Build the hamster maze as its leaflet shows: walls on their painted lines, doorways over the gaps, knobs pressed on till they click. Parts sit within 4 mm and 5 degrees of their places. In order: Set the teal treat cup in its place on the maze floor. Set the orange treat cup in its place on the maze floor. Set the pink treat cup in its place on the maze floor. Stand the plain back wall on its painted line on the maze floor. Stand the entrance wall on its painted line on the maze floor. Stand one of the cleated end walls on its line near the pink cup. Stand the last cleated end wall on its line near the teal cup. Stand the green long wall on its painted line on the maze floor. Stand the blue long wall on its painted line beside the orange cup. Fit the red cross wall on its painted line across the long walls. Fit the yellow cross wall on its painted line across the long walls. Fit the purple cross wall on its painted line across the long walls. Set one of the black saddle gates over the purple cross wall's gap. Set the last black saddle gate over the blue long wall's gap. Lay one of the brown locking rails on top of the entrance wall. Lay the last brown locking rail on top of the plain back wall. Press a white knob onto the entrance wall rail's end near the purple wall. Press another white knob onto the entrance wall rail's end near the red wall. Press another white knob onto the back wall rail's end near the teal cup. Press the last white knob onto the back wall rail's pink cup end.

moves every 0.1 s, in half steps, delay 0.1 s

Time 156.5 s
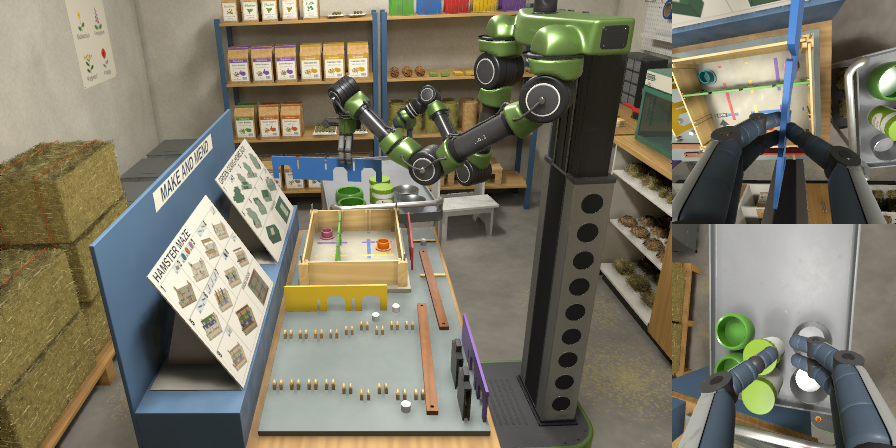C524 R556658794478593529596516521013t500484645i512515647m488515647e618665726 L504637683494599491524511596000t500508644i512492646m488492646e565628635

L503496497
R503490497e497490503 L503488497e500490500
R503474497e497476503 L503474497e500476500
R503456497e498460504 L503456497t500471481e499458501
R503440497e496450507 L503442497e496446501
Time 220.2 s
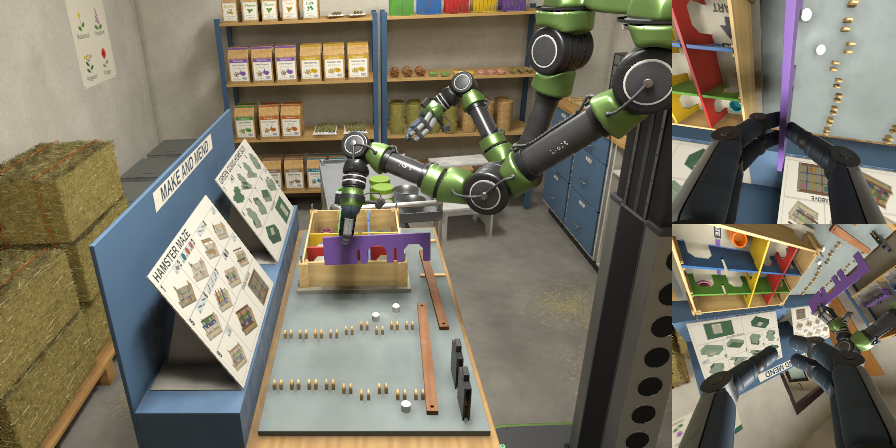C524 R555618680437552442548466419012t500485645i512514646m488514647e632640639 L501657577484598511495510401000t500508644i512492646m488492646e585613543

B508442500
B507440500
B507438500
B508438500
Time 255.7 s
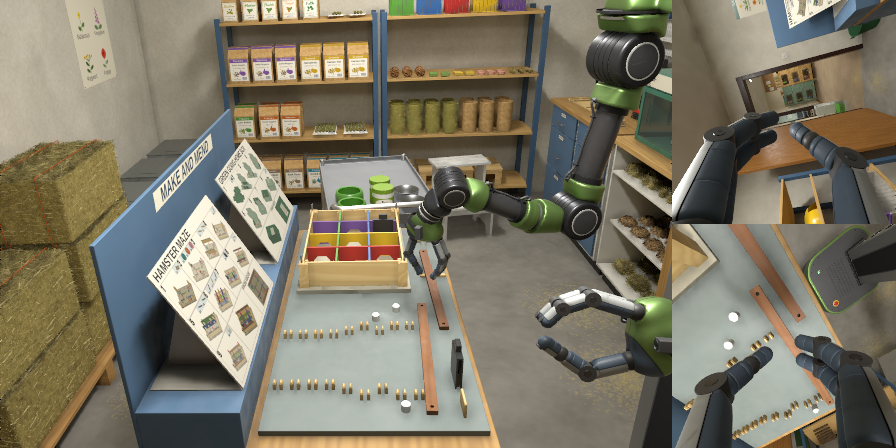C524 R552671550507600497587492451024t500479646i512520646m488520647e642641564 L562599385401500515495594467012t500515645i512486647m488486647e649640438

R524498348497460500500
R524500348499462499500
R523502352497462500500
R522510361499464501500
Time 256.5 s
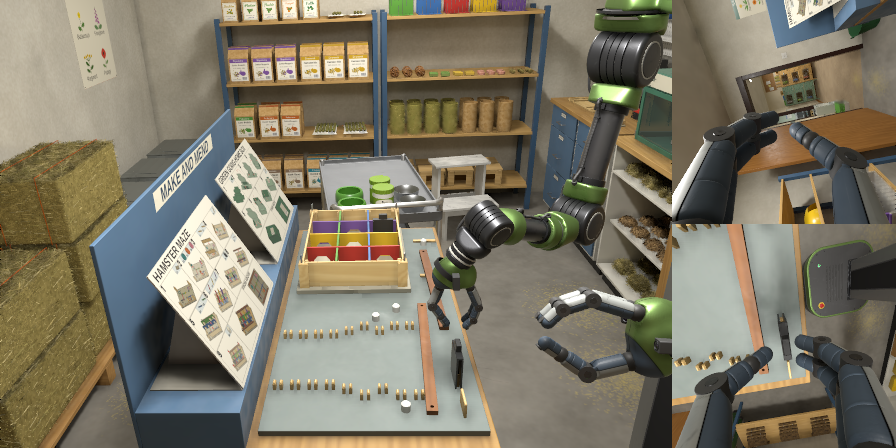C524 R560675501507600500599493493024t500479646i512520646m488520647e639639552 L562599385401500515495594467012t500515645i512486647m488486647e649640438

R503522494
hold
R501504501500500500500
hold
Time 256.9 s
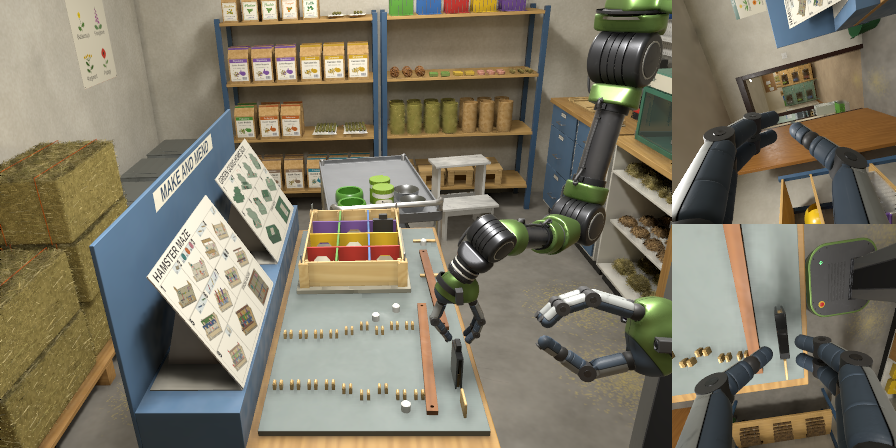C524 R560680498507600499600493495024t500479646i512520646m488520647e639639551 L562599385401500515495594467012t500515645i512486647m488486647e649640438

R501500501
hold
hold
R503498503
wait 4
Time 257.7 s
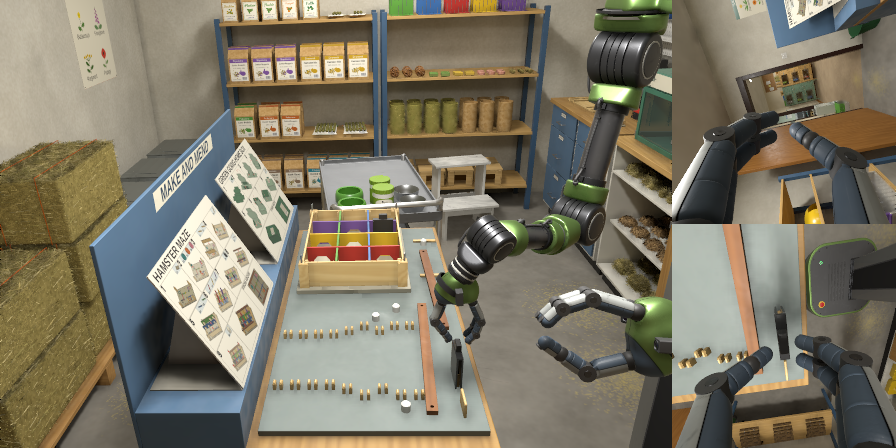C524 R560680498508600500600492495024t500479646i512520646m488520647e639639551 L562599385401500515495594467012t500515645i512486647m488486647e649640438

R501500504
hold
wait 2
R504508504
R504518504500498500500
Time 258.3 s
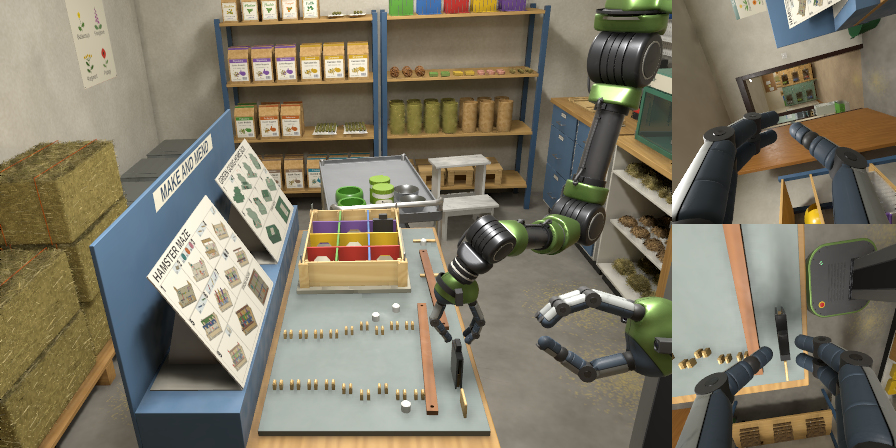C524 R560680498508600500600492495024t500479646i512520646m488520647e639639551 L562599385401500515495594467012t500515645i512486647m488486647e649640438

R503536506
R503546506
R501544504
R503534503
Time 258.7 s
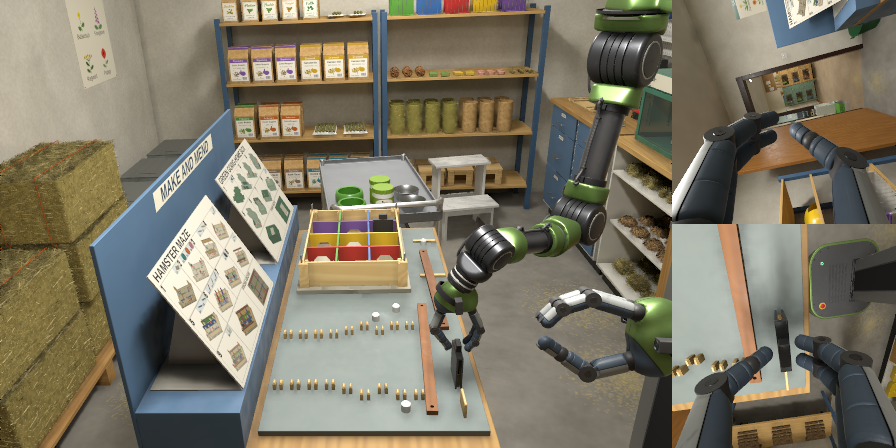C524 R560688498508600500600492496024t500479646i512520646m488520647e640639552 L562599385401500515495594467012t500515645i512486647m488486647e649640438

R501518501
hold
hold
hold
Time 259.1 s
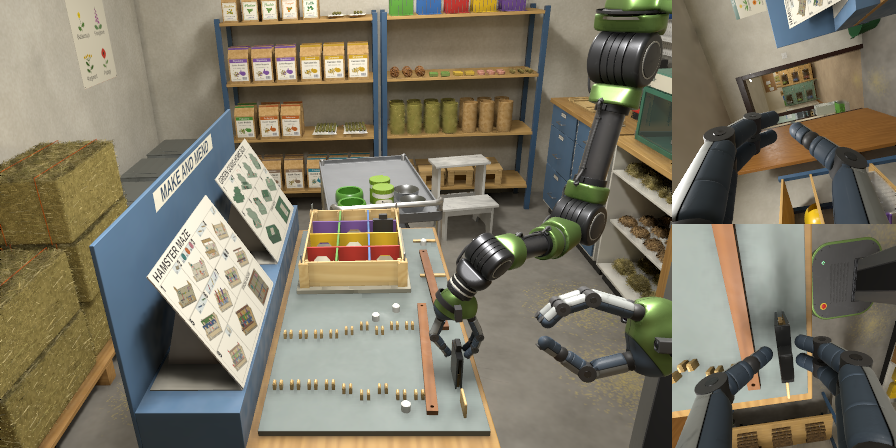C524 R560690498508600500600492496024t500479646i512520646m488520647e641640552 L562599385401500515495594467012t500515645i512486647m488486647e649640438

Rt500505500i500496500m500495500
Rt500506500
R503500503t500506500i500495500m500495500
Rt500506500i500495500m500494500
Rt500506500i500495500m500495500
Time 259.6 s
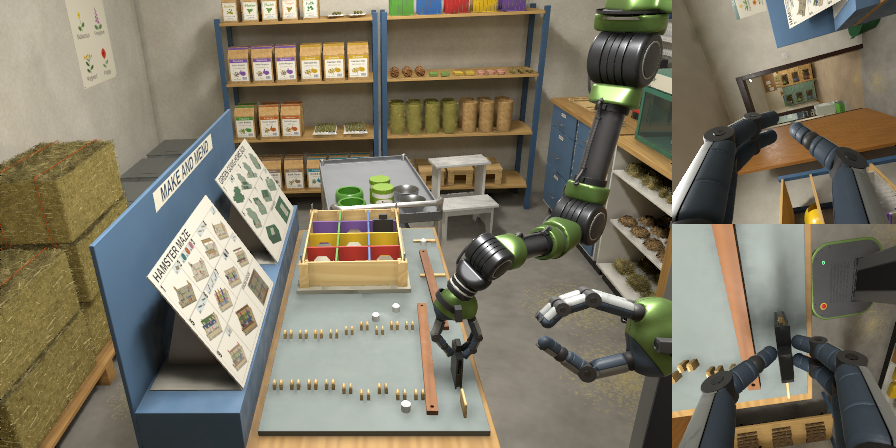C524 R560690498508600500600492496014t500484646i512516646m488516647e641640553 L562599385401500515495594467012t500515645i512486647m488486647e649640438

Rt500501500i500495500m500499500
Rt500510495i500493497m500493496
Rt500519490i500486494m500485493
Rt500527484i500481490m500479490
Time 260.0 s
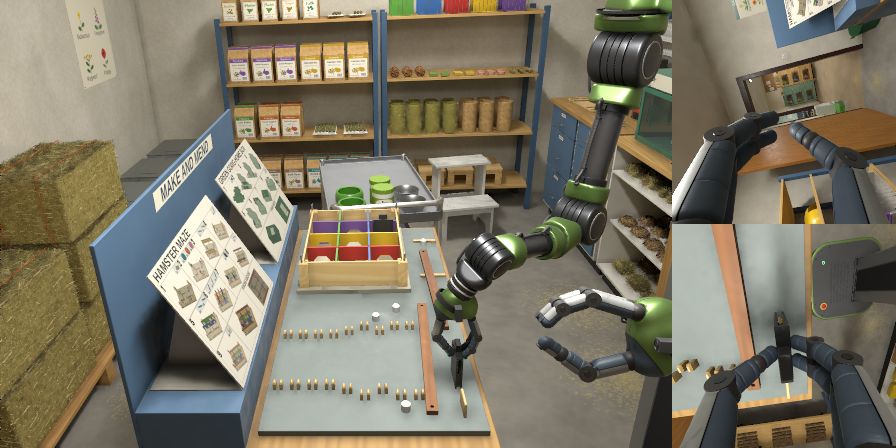C524 R560690499508600500600492496010t500486646i512514647m488514647e641640553 L562599385401500515495594467012t500515645i512486647m488486647e649640438

Rt500525486i500481491
hold
hold
R501486501
R501470501
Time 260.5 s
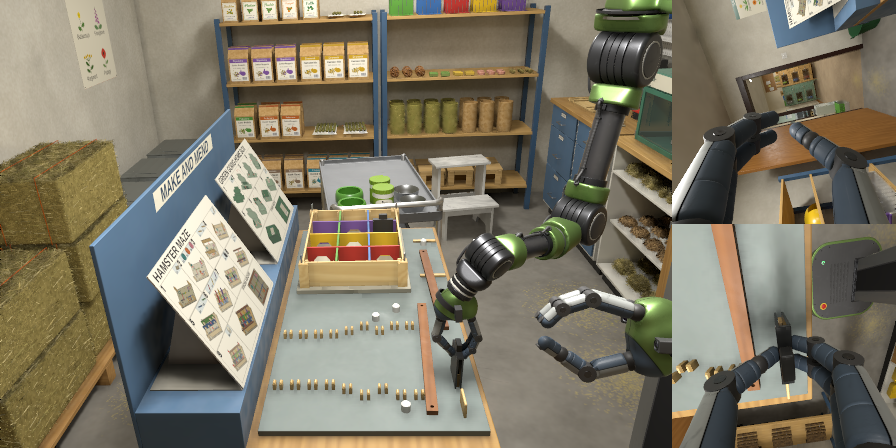C524 R560691499508600500600492496008t500488644i512514646m488514646e641640553 L562599385401500515495594467012t500515645i512486647m488486647e649640438

R496442501
R487418504
R463398510
R437392518
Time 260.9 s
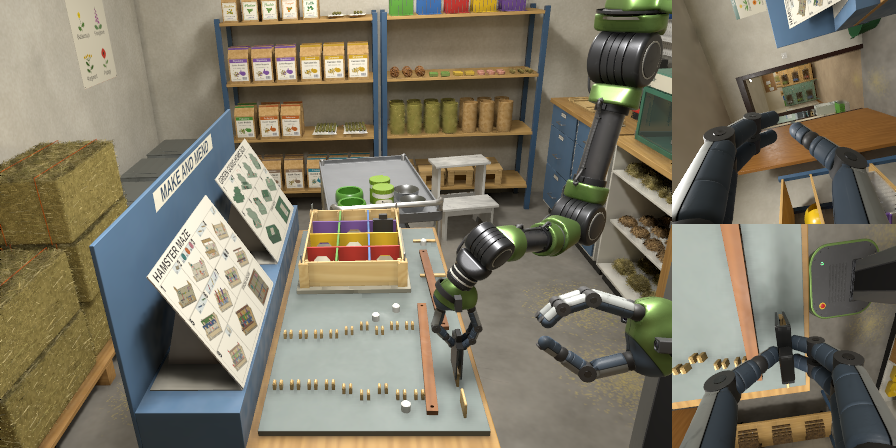C524 R560682499508600500600492496008t500488644i512514646m488514646e639639552 L562599385401500515495594467012t500515645i512486647m488486647e649640438

R404396524
R380408530
R365434534
R362460534
